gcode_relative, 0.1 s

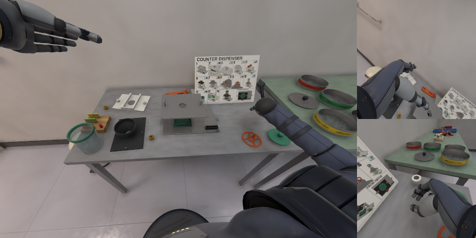R 461 -615 93, 61 -13 -79, -21 -98 -1, 16, tips 15 31 125, 24 62 126, 6 62 126, -10 40 66, -21 39 60. L 508 57 493, 46 -77 -44, -85 -52 2, 96, tips 15 12 123, 21 -106 124, 4 -106 125, -13 -107 122, -28 -104 102. Base. Head -21 47. Camera 125 -28 568, 64 -24 -73, -35 -94 0

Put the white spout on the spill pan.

T1 G91 G1 X0.1 Y-23.6 Z-0.2 A0.6 B0.4 C-1.9 S15.7
